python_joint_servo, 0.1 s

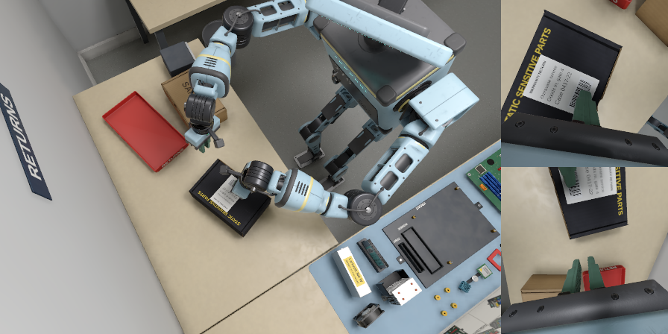R joints 124 12 -95 58 95 -84 -65, 654 -82 984, 13 5 -99, 93 35 14, 14. L joints 99 22 -67 79 75 -80 -8, 615 65 910, 17 -33 -93, -87 -50 2, 0. Torso joints 406. Base. Camera 754 373 1958, -19 -30 -94, -85 53 0
right.servo_j([2.172, 0.211, -1.658, 1.015, 1.658, -1.464, -1.126])
right.gripper.move(0.014)
left.servo_j([1.723, 0.392, -1.173, 1.386, 1.301, -1.399, -0.144])
left.gripper.move(0.000)
torso.move(0.406)
base.move(0.000, 0.000, 0.000)

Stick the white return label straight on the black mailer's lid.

right.servo_j([2.174, 0.214, -1.658, 1.024, 1.657, -1.464, -1.120])
right.gripper.move(0.039)
left.servo_j([1.760, 0.413, -1.155, 1.407, 1.340, -1.449, -0.142])
left.gripper.move(0.039)
